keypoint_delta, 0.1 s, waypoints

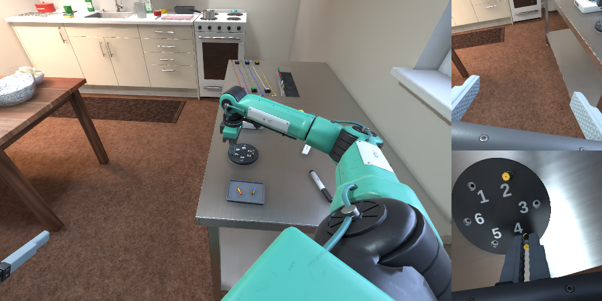R 28 544 660, 1 100 1, -26 1 -96, 7. L -377 353 218, 11 38 92, 93 29 -23, 110. Camera 586, 0 64 77, 100 0 0

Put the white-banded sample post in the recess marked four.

R499500500498500495501500504 L500500500500501500500501499
